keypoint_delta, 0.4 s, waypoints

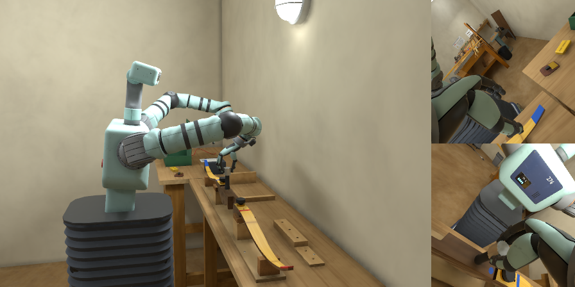R 44 391 1513, 0 100 -1, -100 0 -1, 22, tips 12 22 104, 19 56 105, 4 57 105. L -51 365 2005, 1 100 1, 98 -1 17, 58, tips 13 -4 105, 17 -74 105, 3 -75 106. Base. Camera 583, 0 18 98, 100 1 0

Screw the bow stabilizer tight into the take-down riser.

R499499500483500490516500511t502520493i499488496m500493498 L500500500504500502495500500t500500500i500500500m500500500 B500500500
